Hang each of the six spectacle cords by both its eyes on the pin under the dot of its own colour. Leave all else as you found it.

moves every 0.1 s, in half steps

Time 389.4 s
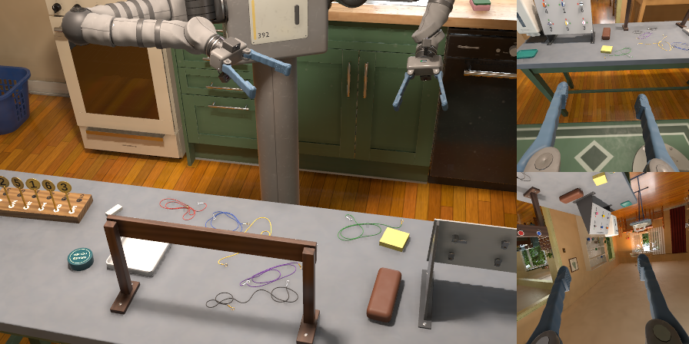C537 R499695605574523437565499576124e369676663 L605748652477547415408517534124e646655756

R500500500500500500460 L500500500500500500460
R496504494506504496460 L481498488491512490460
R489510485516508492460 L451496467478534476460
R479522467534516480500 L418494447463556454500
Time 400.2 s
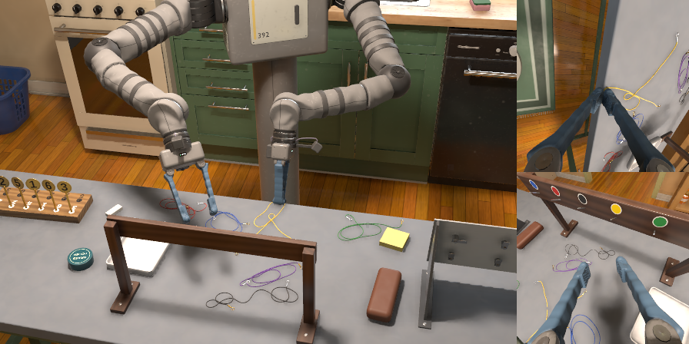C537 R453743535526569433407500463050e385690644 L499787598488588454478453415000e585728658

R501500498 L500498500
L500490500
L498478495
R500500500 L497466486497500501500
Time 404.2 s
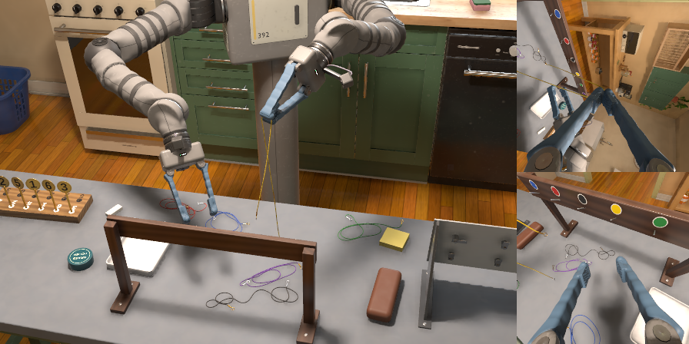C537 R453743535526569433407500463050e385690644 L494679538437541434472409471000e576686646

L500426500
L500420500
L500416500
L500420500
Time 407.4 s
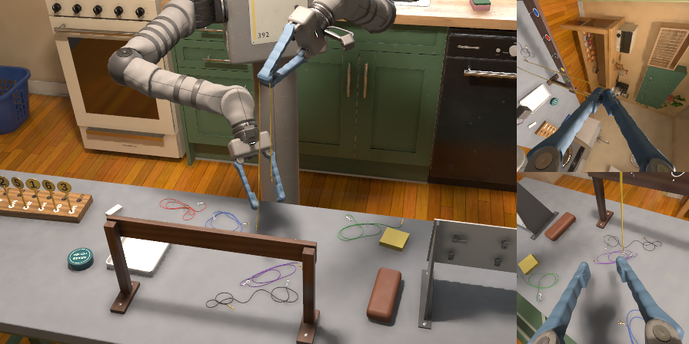C537 R493748550526569433407500463050e403693633 L494658538437541434472409471000e569671647

hold
hold
hold
hold
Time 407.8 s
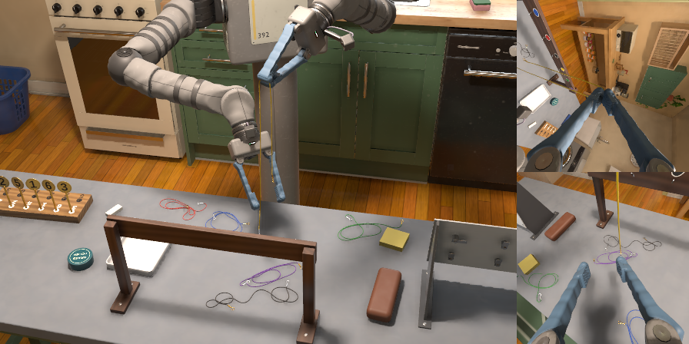C537 R493748550526569433407500463050e403693633 L494658538437541434472409471000e569671647

hold
hold
hold
hold
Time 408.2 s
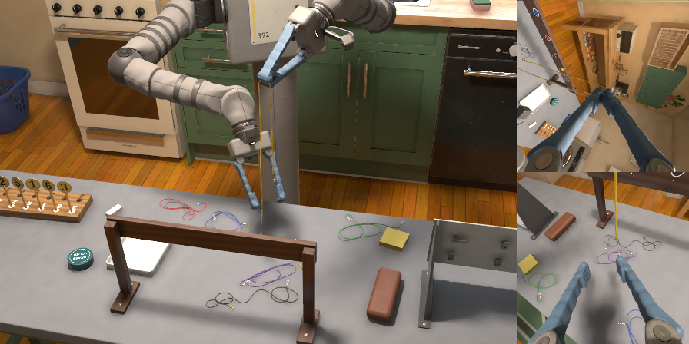C537 R493748550526569433407500463050e403693633 L494658538437541434472409471000e569671647

hold
hold
hold
hold
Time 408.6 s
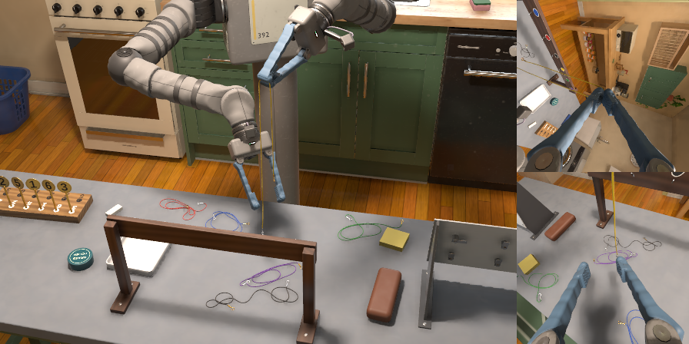C537 R493748550526569433407500463050e403693633 L494658538437541434472409471000e569671647

hold
hold
hold
hold
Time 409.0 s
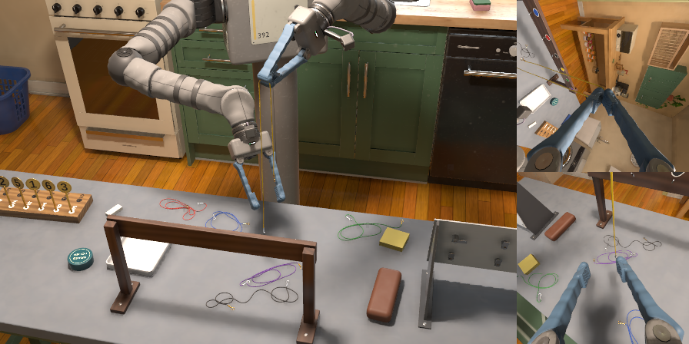C537 R493748550526569433407500463050e403693633 L494658538437541434472409471000e569671647

hold
hold
hold
hold
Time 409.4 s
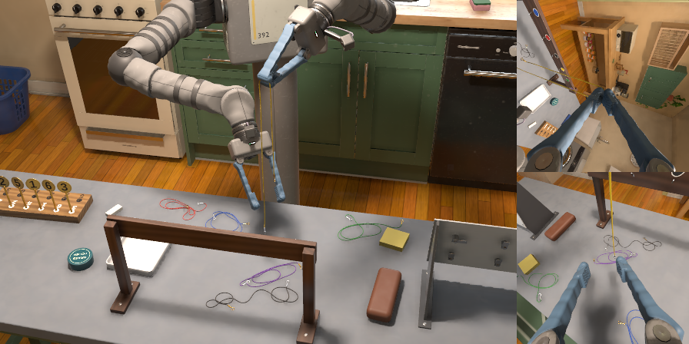C537 R493748550526569433407500463050e403693633 L494658538437541434472409471000e569671647

hold
hold
hold
hold
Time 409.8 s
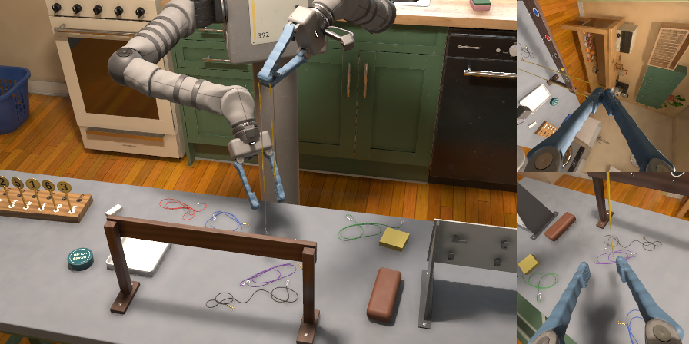C537 R493748550526569433407500463050e403693633 L494658538437541434472409471000e569671647

hold
hold
hold
hold
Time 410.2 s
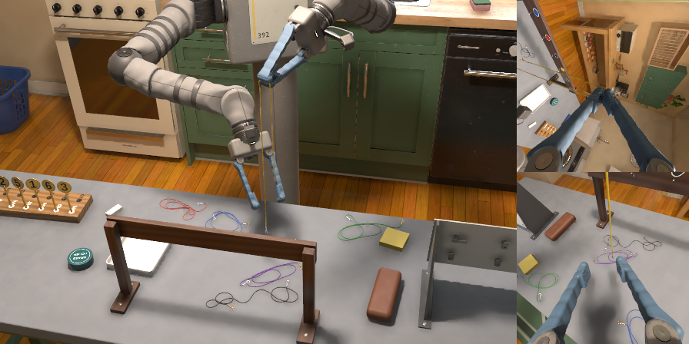C537 R493748550526569433407500463050e403693633 L494658538437541434472409471000e569671647

hold
hold
hold
hold
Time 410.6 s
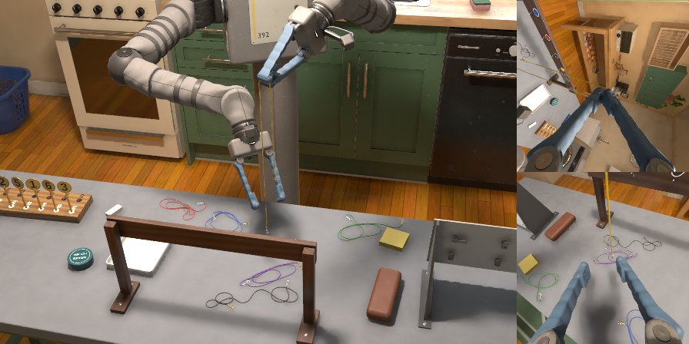C537 R493748550526569433407500463050e403693633 L494658538437541434472409471000e569671647

hold
hold
hold
hold
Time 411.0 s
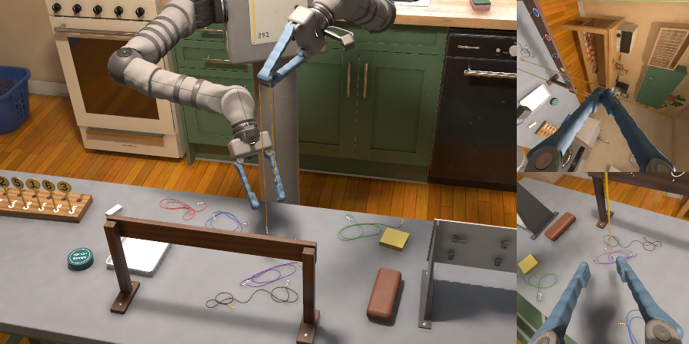C537 R493748550526569433407500463050e403693633 L494658538437541434472409471000e569671647

hold
hold
hold
hold
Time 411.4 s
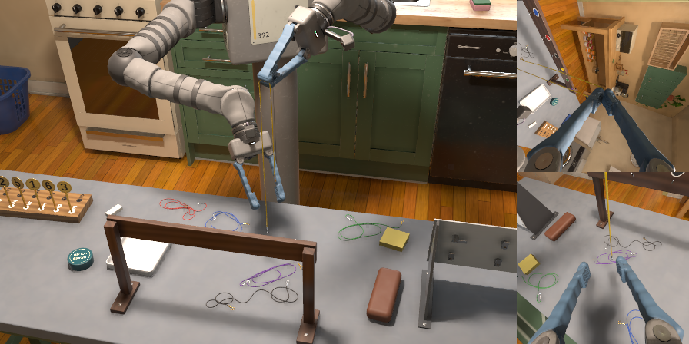C537 R493748550526569433407500463050e403693633 L494658538437541434472409471000e569671647

hold
hold
hold
hold
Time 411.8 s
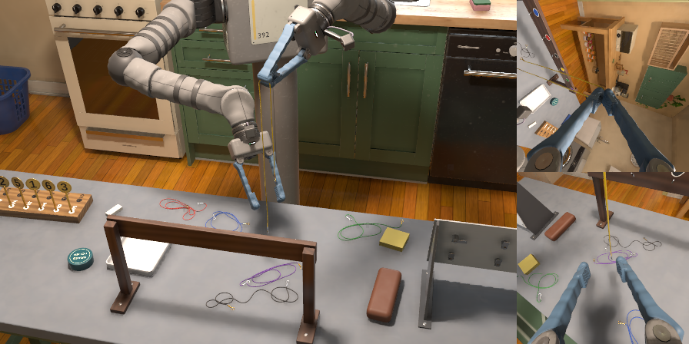C537 R493748550526569433407500463050e403693633 L494658538437541434472409471000e569671647

hold
hold
hold
hold
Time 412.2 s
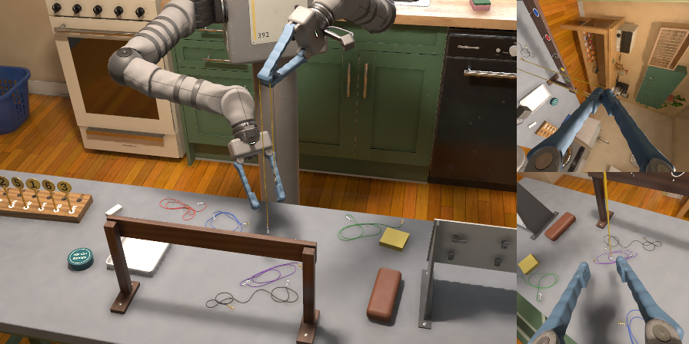C537 R493748550526569433407500463050e403693633 L494658538437541434472409471000e569671647

hold
hold
hold
hold
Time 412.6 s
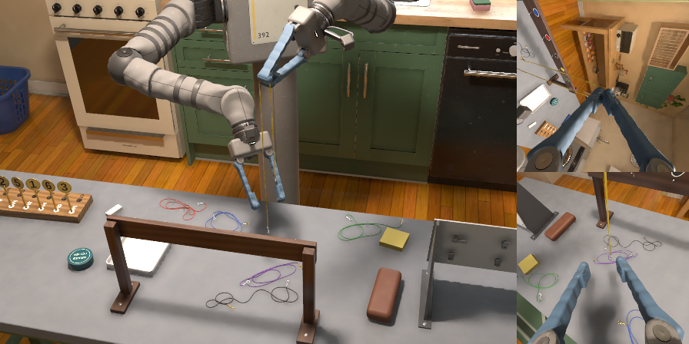C537 R493748550526569433407500463050e403693633 L494658538437541434472409471000e569671647

hold
hold
hold
hold
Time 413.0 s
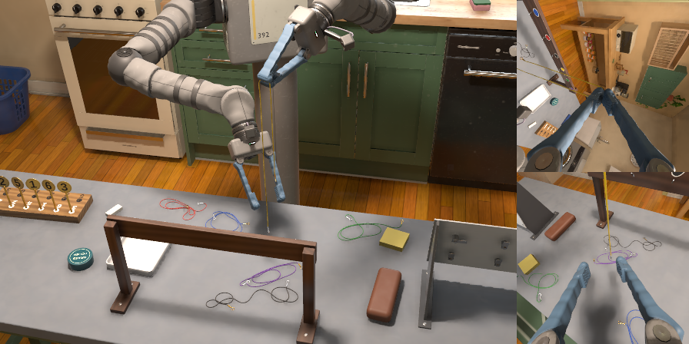C537 R493748550526569433407500463050e403693633 L494658538437541434472409471000e569671647

hold
hold
hold
hold
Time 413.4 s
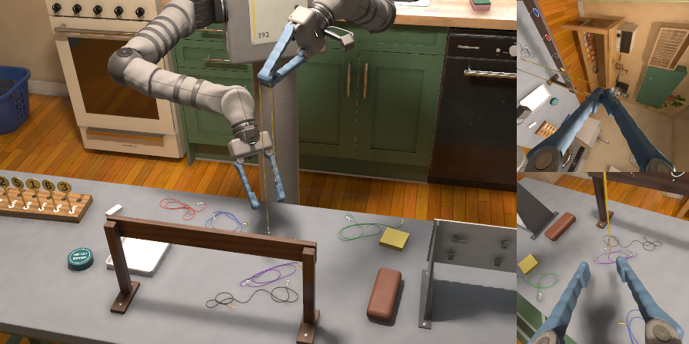C537 R493748550526569433407500463050e403693633 L494658538437541434472409471000e569671647

hold
hold
hold
hold
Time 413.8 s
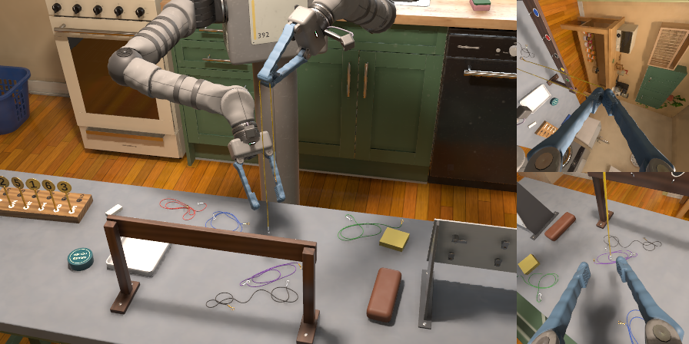C537 R493748550526569433407500463050e403693633 L494658538437541434472409471000e569671647

hold
hold
hold
hold
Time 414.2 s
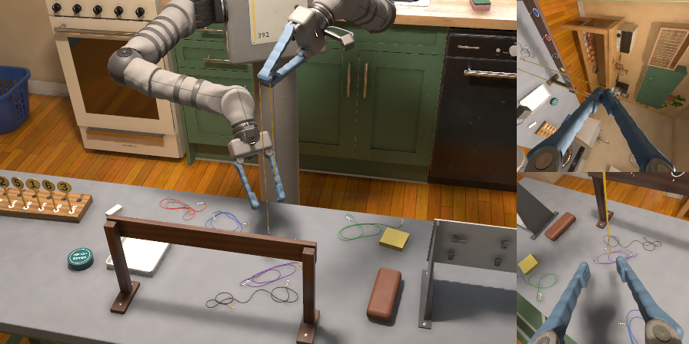C537 R493748550526569433407500463050e403693633 L494658538437541434472409471000e569671647

hold
hold
hold
hold
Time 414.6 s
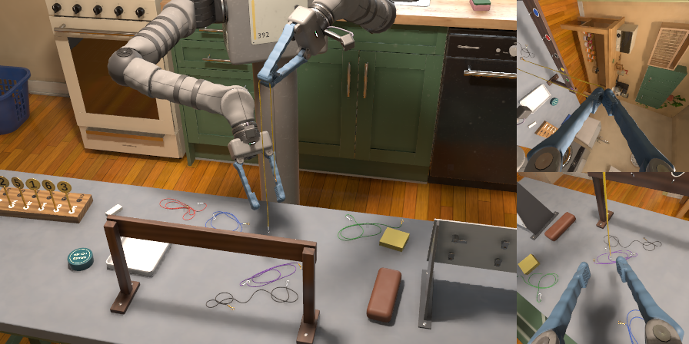C537 R493748550526569433407500463050e403693633 L494658538437541434472409471000e569671647

hold
hold
hold
hold
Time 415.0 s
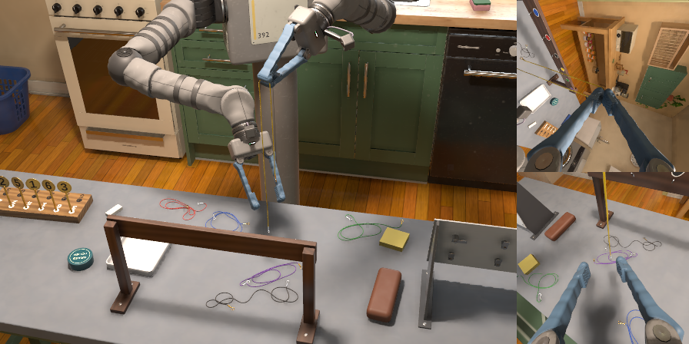C537 R493748550526569433407500463050e403693633 L494658538437541434472409471000e569671647

hold
hold
hold
hold
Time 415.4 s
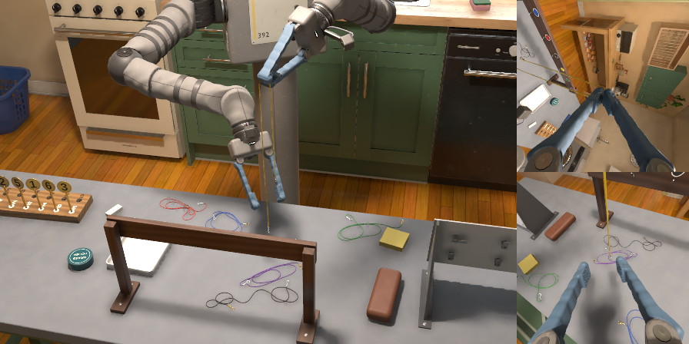C537 R493748550526569433407500463050e403693633 L494658538437541434472409471000e569671647

hold
hold
hold
hold
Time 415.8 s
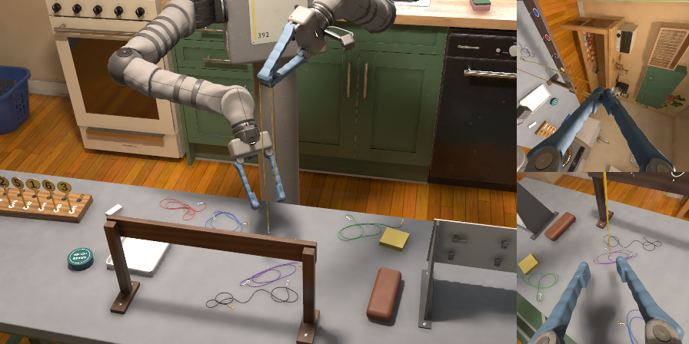C537 R493748550526569433407500463050e403693633 L494658538437541434472409471000e569671647

hold
hold
hold
hold
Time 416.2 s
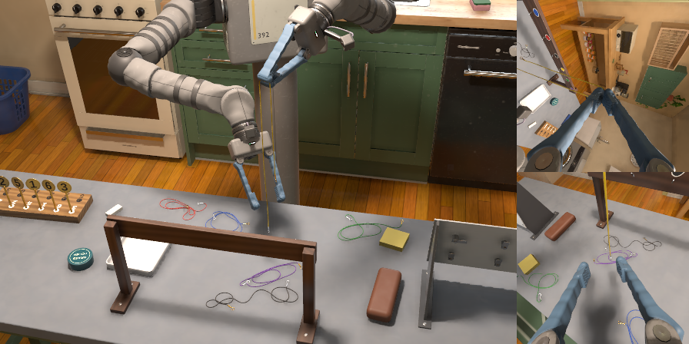C537 R493748550526569433407500463050e403693633 L494658538437541434472409471000e569671647

hold
hold
hold
hold
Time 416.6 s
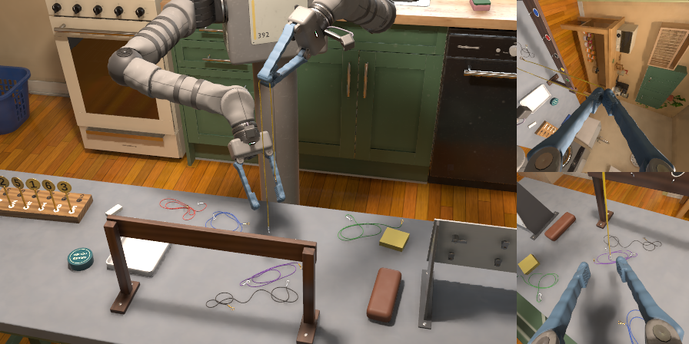C537 R493748550526569433407500463050e403693633 L494658538437541434472409471000e569671647

hold
hold
hold
hold
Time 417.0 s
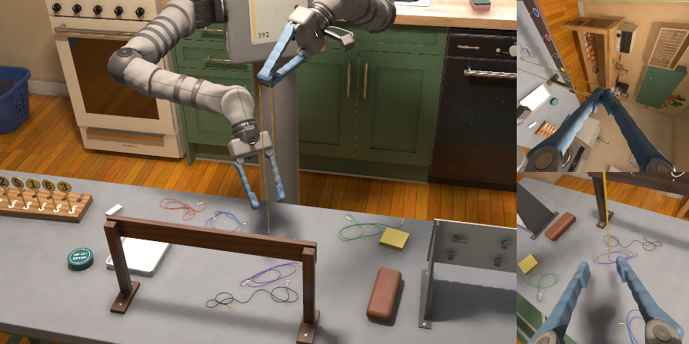C537 R493748550526569433407500463050e403693633 L494658538437541434472409471000e569671647

hold
hold
hold
hold
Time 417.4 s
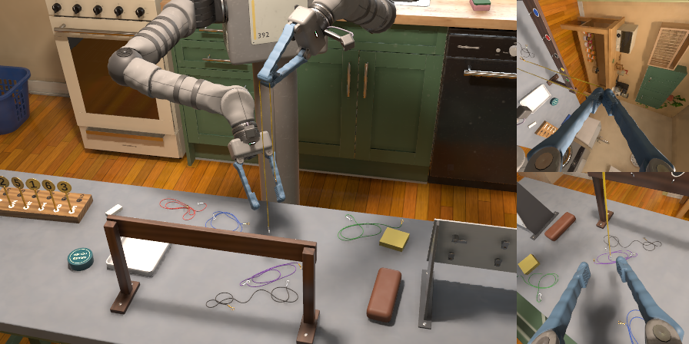C537 R493748550526569433407500463050e403693633 L494658538437541434472409471000e569671647

hold
hold
hold
hold
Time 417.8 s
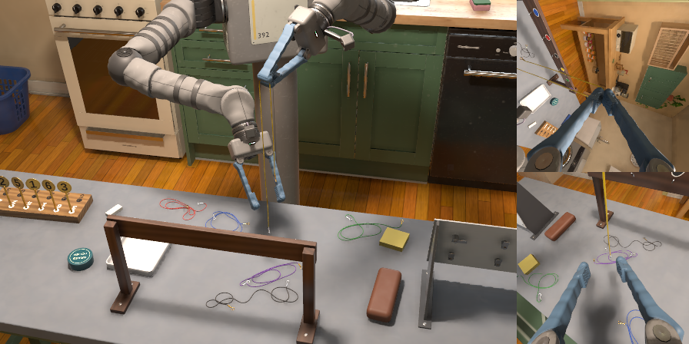C537 R493748550526569433407500463050e403693633 L494658538437541434472409471000e569671647

hold
hold
hold
hold
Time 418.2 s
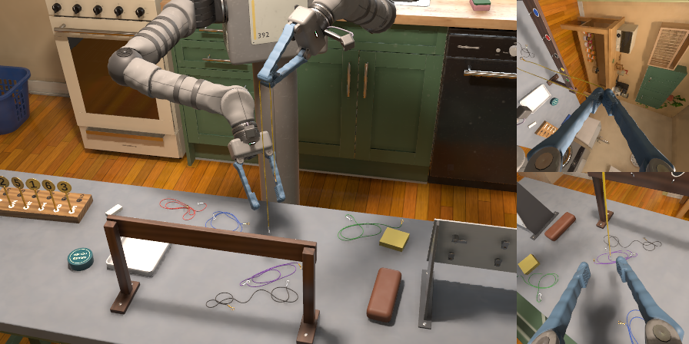C537 R493748550526569433407500463050e403693633 L494658538437541434472409471000e569671647

hold
hold
hold
hold
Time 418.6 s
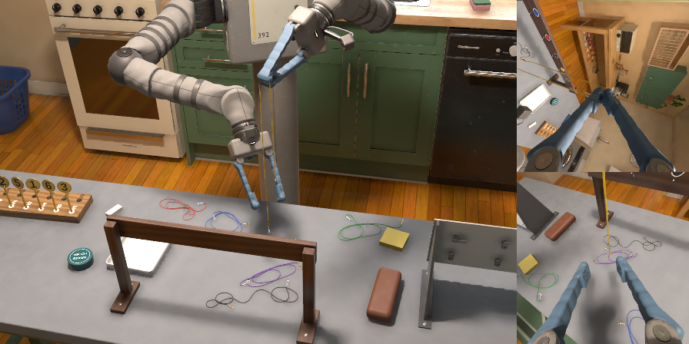C537 R493748550526569433407500463050e403693633 L494658538437541434472409471000e569671647

hold
hold
hold
hold
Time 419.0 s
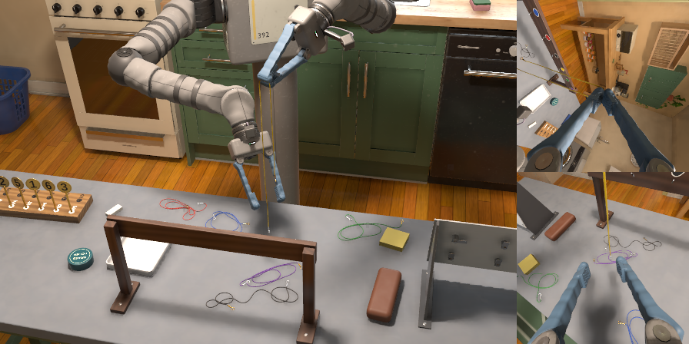C537 R493748550526569433407500463050e403693633 L494658538437541434472409471000e569671647

hold
hold
hold
hold
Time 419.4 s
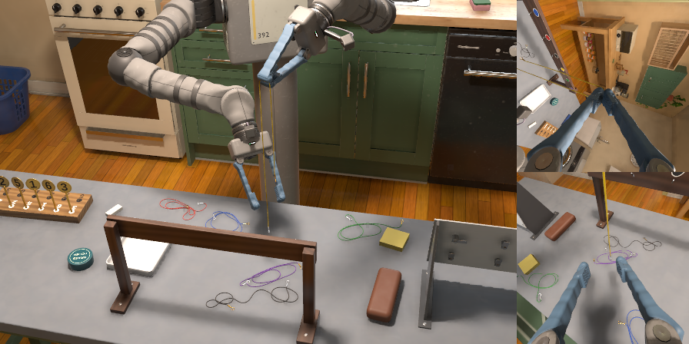C537 R493748550526569433407500463050e403693633 L494658538437541434472409471000e569671647

hold
hold
hold
hold
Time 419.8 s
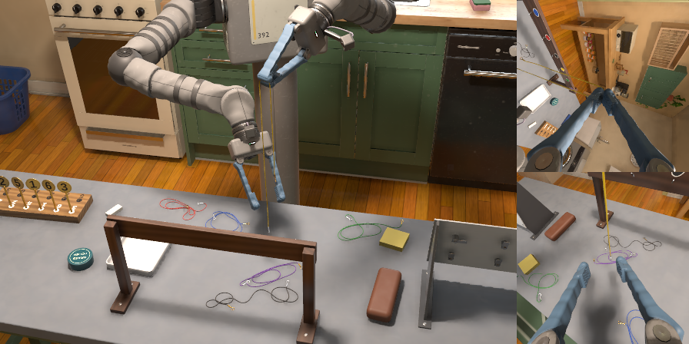C537 R493748550526569433407500463050e403693633 L494658538437541434472409471000e569671647

hold
hold
hold
hold
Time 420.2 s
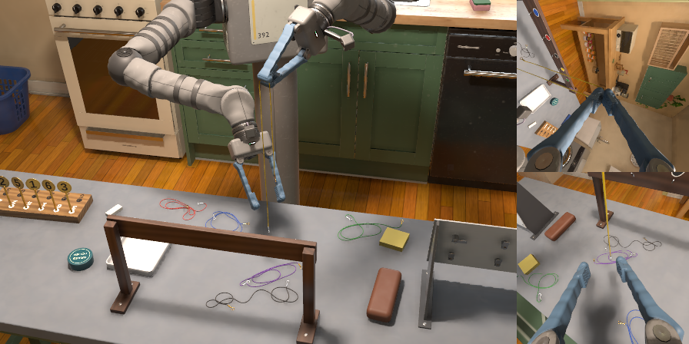C537 R493748550526569433407500463050e403693633 L494658538437541434472409471000e569671647

hold
hold
hold
hold
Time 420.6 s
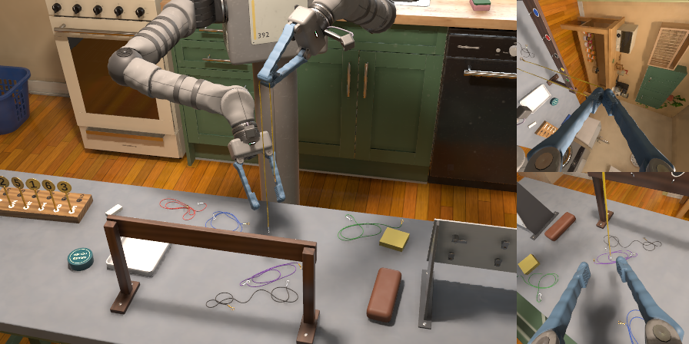C537 R493748550526569433407500463050e403693633 L494658538437541434472409471000e569671647

hold
hold
hold
hold
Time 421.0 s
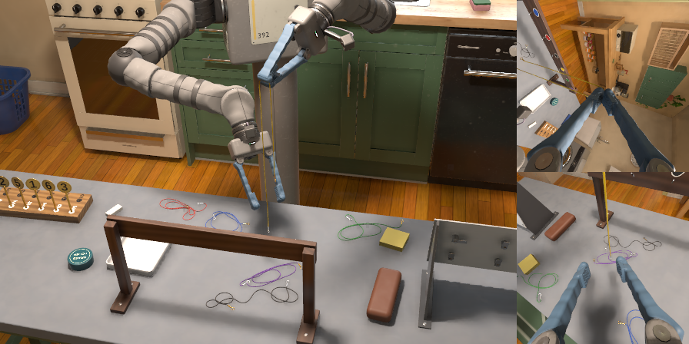C537 R493748550526569433407500463050e403693633 L494658538437541434472409471000e569671647

hold
hold
hold
hold
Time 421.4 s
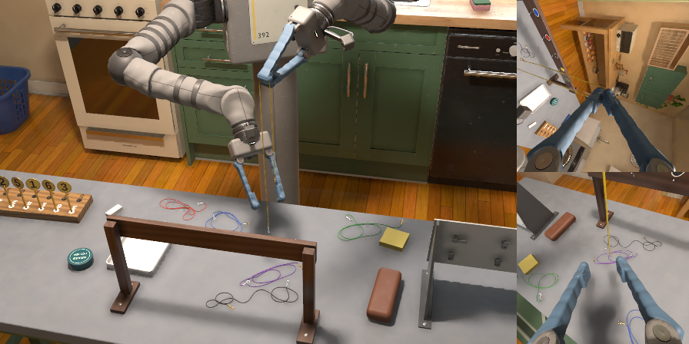C537 R493748550526569433407500463050e403693633 L494658538437541434472409471000e569671647

hold
hold
hold
hold
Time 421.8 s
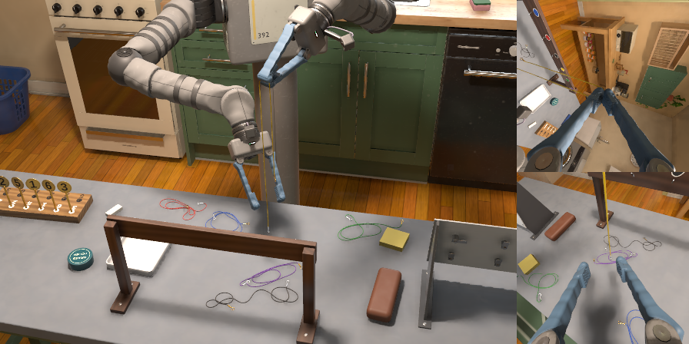C537 R493748550526569433407500463050e403693633 L494658538437541434472409471000e569671647

hold
hold
hold
hold
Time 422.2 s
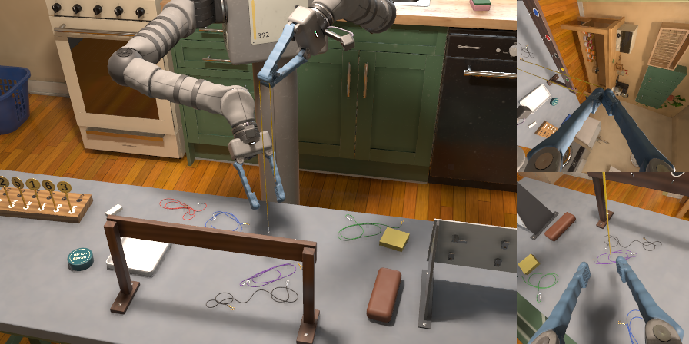C537 R493748550526569433407500463050e403693633 L494658538437541434472409471000e569671647

hold
hold
hold
hold
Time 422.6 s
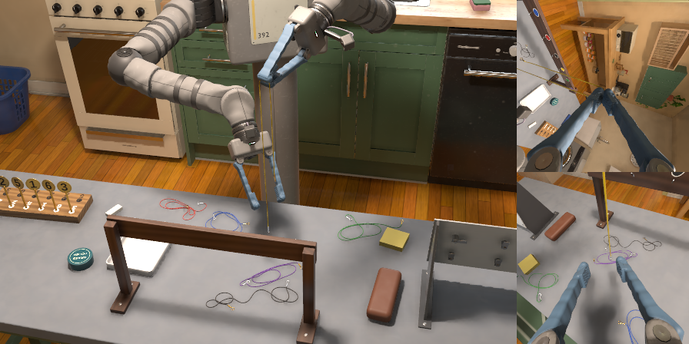C537 R493748550526569433407500463050e403693633 L494658538437541434472409471000e569671647

hold
hold
hold
hold
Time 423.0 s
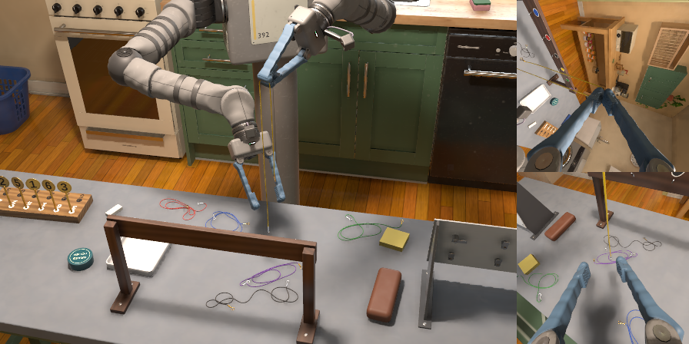C537 R493748550526569433407500463050e403693633 L494658538437541434472409471000e569671647

hold
hold
hold
hold
